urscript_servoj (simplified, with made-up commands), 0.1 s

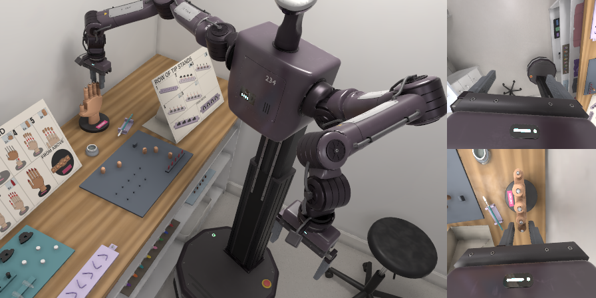R joints 68 98 -97 64 -65 15 -137, 237 -719 1033, 0 0 -100, 28 -96 0, 30. L joints -21 137 18 92 -77 43 114, 472 411 1325, 0 0 -100, 0 -100 0, 110. Torso joints 920. Base. Camera 1032 569 2064, -60 -44 -66, -69 71 15
right: servoj([1.1875, 1.7127, -1.6945, 1.1187, -1.1303, 0.2610, -2.3899])
right: rq_move(186)
left: servoj([-0.3748, 2.3974, 0.3193, 1.5973, -1.3368, 0.7494, 1.9872])
left: rq_move(0)
set_torso([0.920])
set_base([0.000, 0.000, 0.0000])

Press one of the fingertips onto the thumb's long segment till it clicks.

right: servoj([1.1867, 1.7114, -1.6954, 1.1151, -1.1288, 0.2627, -2.3910])
